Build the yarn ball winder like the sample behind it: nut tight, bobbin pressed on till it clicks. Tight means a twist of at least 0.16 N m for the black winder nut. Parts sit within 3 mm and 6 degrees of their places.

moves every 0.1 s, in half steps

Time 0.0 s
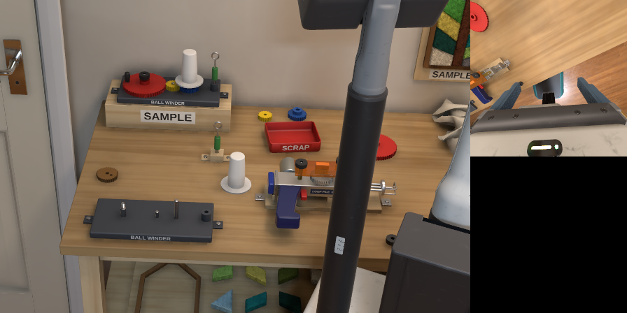C535 R650699585500600501592500461110e604619508

R500500500500500500460
R495502505500500500460
R486508512502498500460
R470516526504496499460
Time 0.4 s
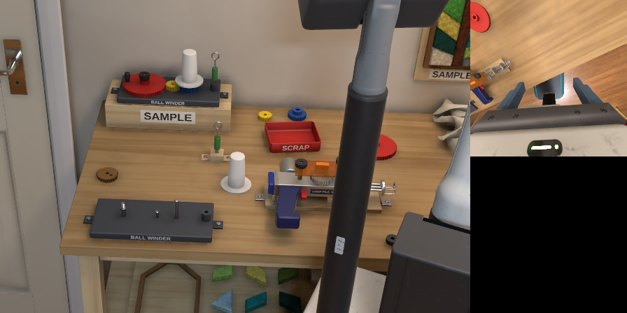C535 R648700587500600502592500462089e604620508

R452526540504496499465
R438534555504494499500
R429540563506492499500
R427542567508492497500
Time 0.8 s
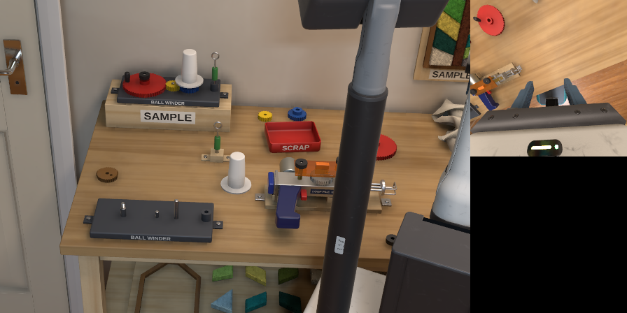C535 R635708600502600505594500466058e603620513

R425542567508494497500
R425540567508494499500
R425540567508492499500
R425542567508492499500
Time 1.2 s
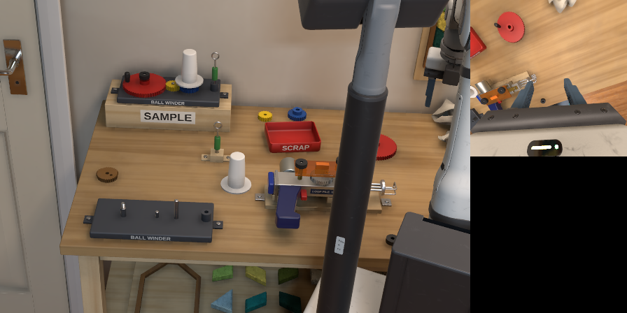C535 R618717614503599511596500471058e601623523

R427542567508492499500
R427542567508492497500
R425540567508492497500
R425540567508492499500
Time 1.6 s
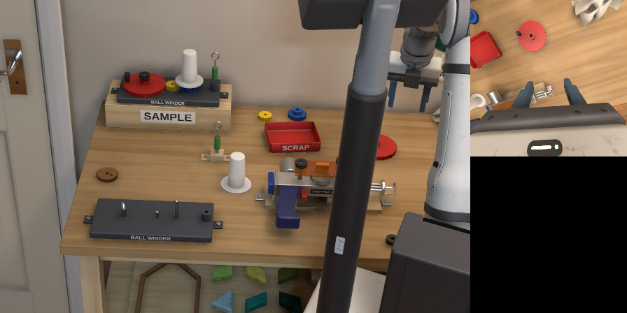C535 R602726629505599517597499477058e597628534

R427542565508492499500
R427542567508492499500
R425540567508492499500
R425542567508492499500
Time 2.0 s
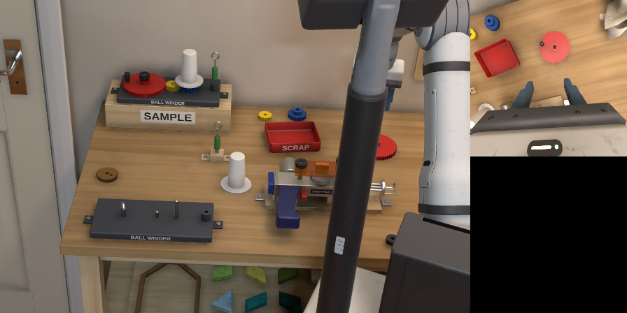C535 R586735644505597522598499483058e591635547

R425542567508492501500
R425540565508492501500
R427540565510492499500
R427540567510492499500
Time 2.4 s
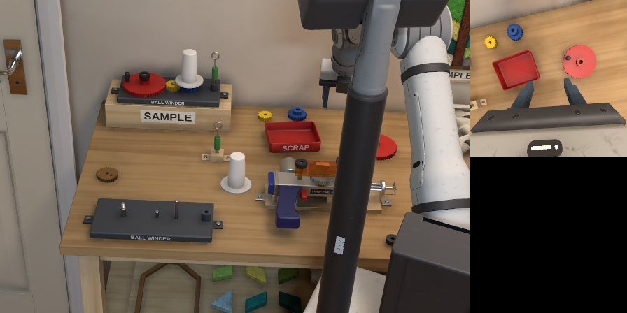C535 R570744658503596528599500489058e583645559

R425542567508492499500
R425542567508492501500
R427542567508494501500
R427540565508494499500
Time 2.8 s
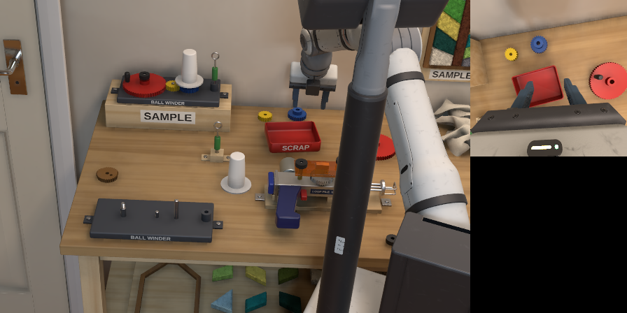C535 R554753673502594533600500494058e574659570

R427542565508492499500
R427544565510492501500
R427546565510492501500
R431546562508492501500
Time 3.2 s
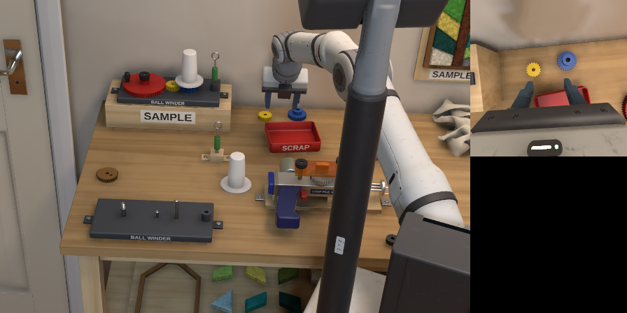C535 R538762687500592539600500500058e566679579

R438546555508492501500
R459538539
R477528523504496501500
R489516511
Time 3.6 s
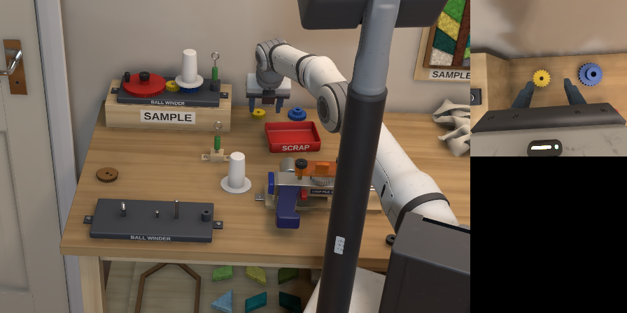C535 R530770695498591541600500503058e561700584

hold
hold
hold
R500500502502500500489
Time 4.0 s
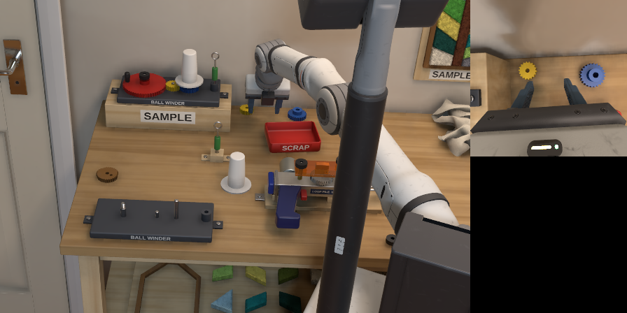C535 R529770695498591542600500504058e561701584

R493500507506492499500
R482498514510482499500
R475496519514476502500
R471496520516472504500
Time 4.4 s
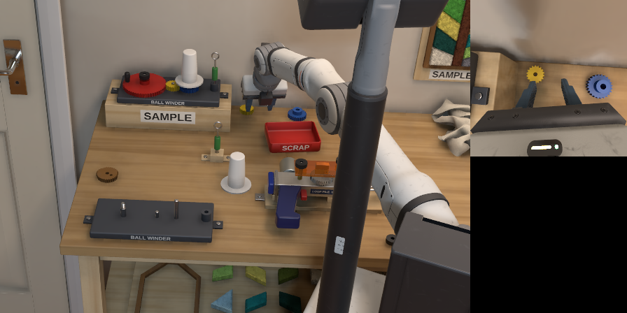C535 R525770698492587549599500517047e560701584

R469494522516470504500
R469494522516470504500
R473496519514474504500
R478496515511478506500
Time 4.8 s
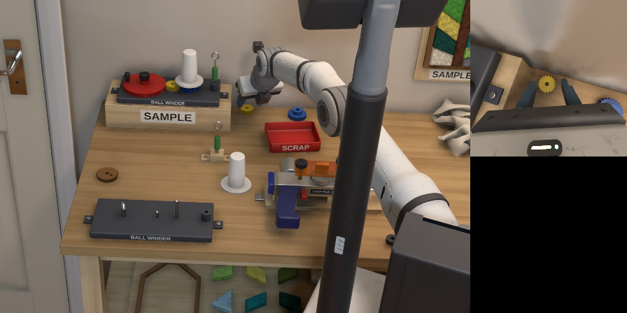C535 R519769702479581554593500537047e561702584

R487496508
hold
hold
hold
R500510500
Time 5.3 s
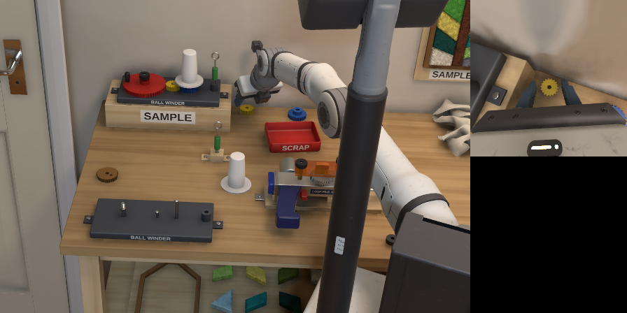C535 R518769703476580555592500540047e561704585

R500520498500498500500
R500526498
R500520498
R500512500
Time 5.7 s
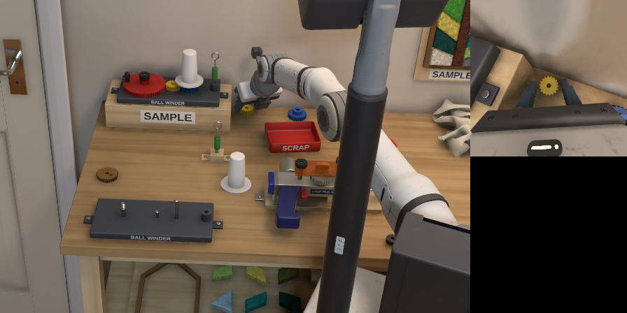C535 R518774703475580555591500541047e561706585

hold
hold
R500498500500500500460
R500498500500500500460
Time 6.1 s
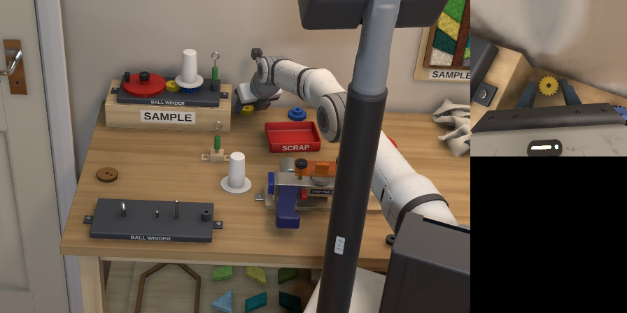C535 R518774703475580555591500541044e561707585

R500500498500500500460
R500500498500500500465
hold
hold
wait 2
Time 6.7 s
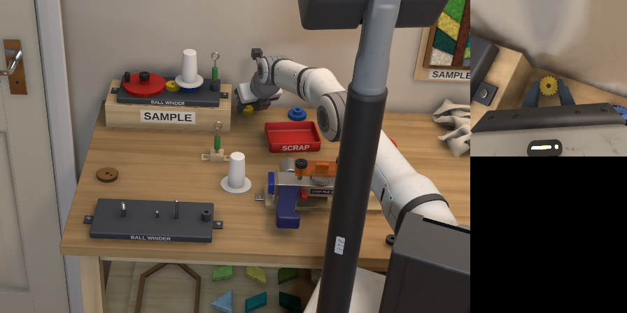C535 R518774703475580555591500541033e561706585

R500488500
R501472496500502500500
R503448480500504500500
R503430462500506500500
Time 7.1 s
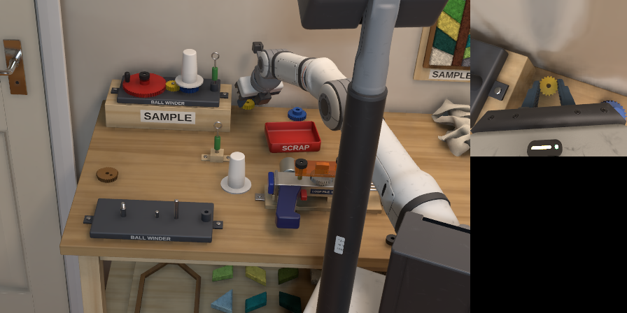C535 R518766700476580556592500539033e561698584

R504420442500510500500
R505422428500514500500
R504426420498514498500
R499430415498514498500
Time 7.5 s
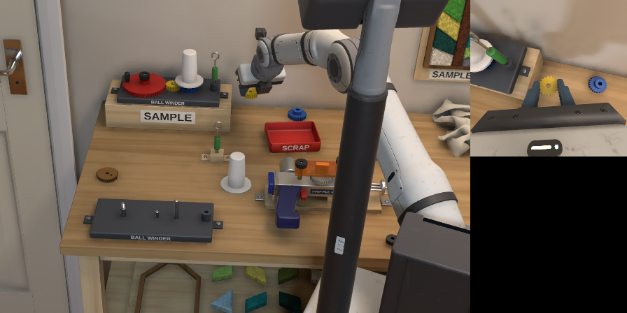C535 R519750684482580558595500530033e561671573

R489442412498514500500
R480452407500514500500
R468466403500514498500
R460478402498512498500
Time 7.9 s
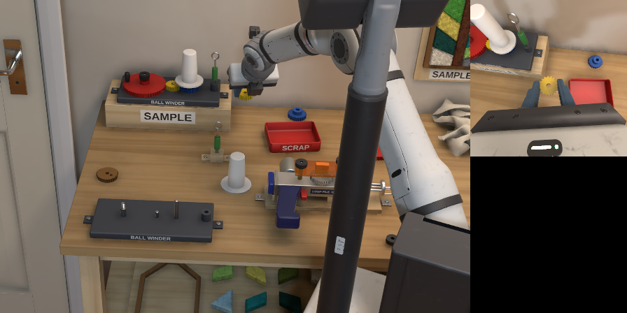C535 R514741664488580559598500520033e559652558

R454490405498514500500
R450496405500514500500
R446502406500514500500
R445506408500514500500
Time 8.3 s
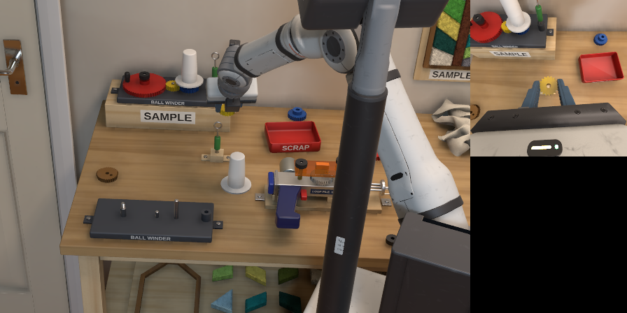C535 R503740643494580560599500510033e554645546

R445512408500514500500
R443514408500514500500
R443514408498514500500
R443514410498514500500
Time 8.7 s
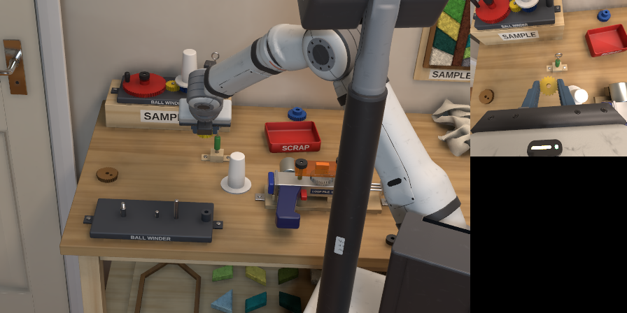C535 R490743623500580560600500500033e546643537

R443514410500514500500
R443514410500512500500
R443516410500512500500
R443522410500514500500
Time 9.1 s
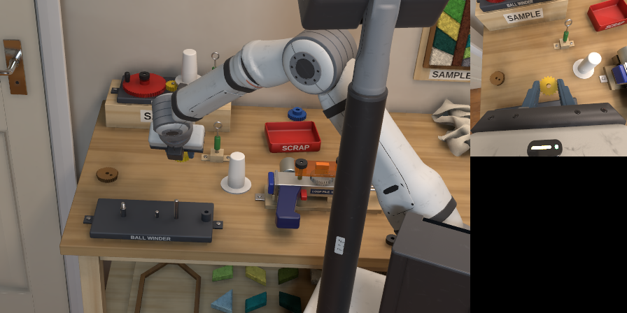C535 R478747604506580560599500490033e538645529

R445528410500514500500
R449536415500512500500
R455546428500512500500
R465554443498510502500
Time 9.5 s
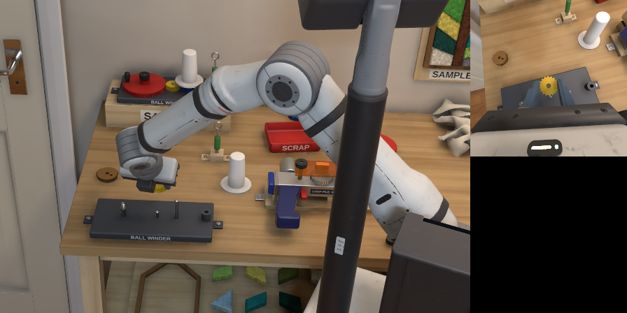C535 R467755587512580559598500480033e527651522

R480548467498508502500
R492532487
R499516496500502500500
hold
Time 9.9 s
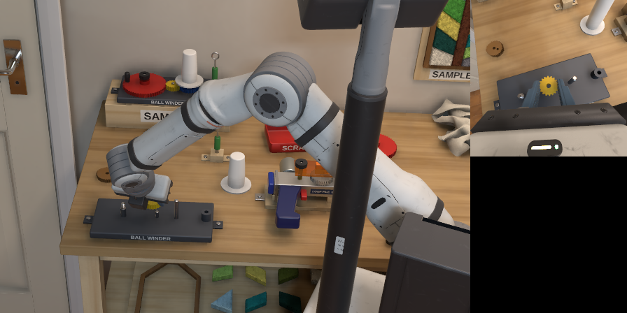C535 R465761583514580559597500477033e522655521

hold
R502500502
hold
hold
R504502499
